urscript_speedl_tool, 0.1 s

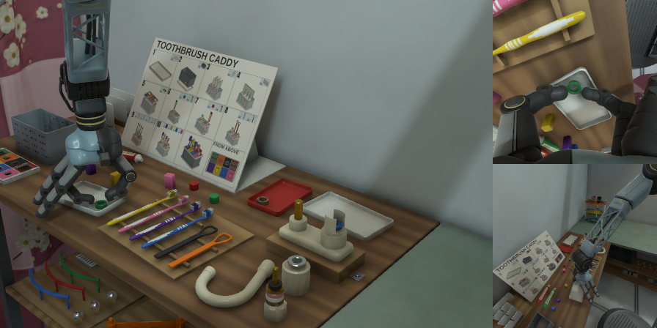R -320 662 1189, -1 100 0, -92 -1 -39, 22, tips 0 -24 158, 30 125 157, 0 22 160, -30 124 157. Camera 683, 0 44 90, 100 0 0

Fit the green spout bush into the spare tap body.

speedl(in_tool([-0.001, 0.000, 0.006, 0.00, 0.00, 0.00]), a=5)
rq_move(218)
set_thumb([0.000, 0.000, 0.000])
set_index([0.000, 0.000, 0.000])
set_middle([0.000, 0.000, 0.000])
set_ring([0.000, 0.000, 0.000])
